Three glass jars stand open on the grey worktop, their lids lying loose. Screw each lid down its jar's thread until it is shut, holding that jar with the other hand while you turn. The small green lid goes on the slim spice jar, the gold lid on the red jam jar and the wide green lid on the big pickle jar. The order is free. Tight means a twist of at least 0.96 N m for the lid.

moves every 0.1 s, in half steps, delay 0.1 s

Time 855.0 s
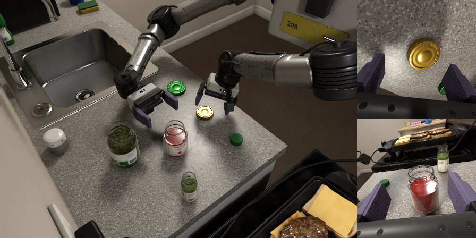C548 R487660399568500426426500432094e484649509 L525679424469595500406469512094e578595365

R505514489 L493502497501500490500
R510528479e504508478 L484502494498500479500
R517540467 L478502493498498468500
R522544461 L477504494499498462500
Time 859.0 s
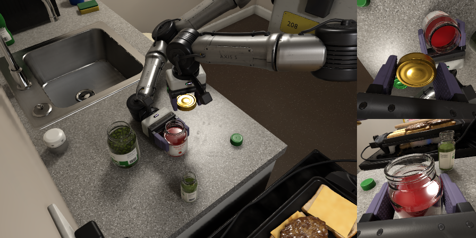C548 R497673385568500426426500432071e488657496 L502649397500600501405500469060e577587368

L469534458498482501500
L486548478500486500500
L496542493500492500500
L500524500
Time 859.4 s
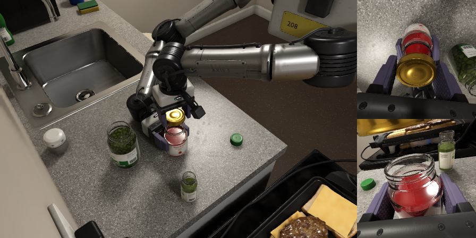C548 R497673385568500426426500432071e488657496 L495653387500600500410500456060e574593371

hold
hold
L500510500
L499518498
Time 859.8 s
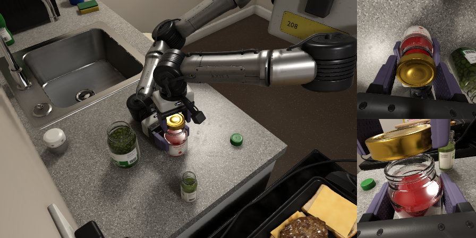C548 R497673385568500426426500432071e488657496 L495656387500600500411500455060e574595371

L500520500e498502504
L500516500e498500504
L500514500e498506501
L500514500
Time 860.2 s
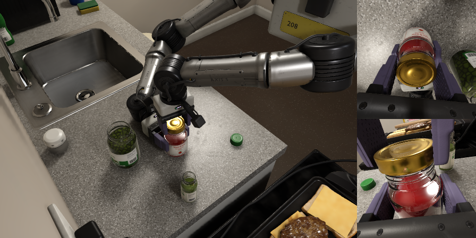C548 R497673385568500426426500432071e488657496 L495660387500600500411500455060e573596371

L500508500
hold
hold
L500506500
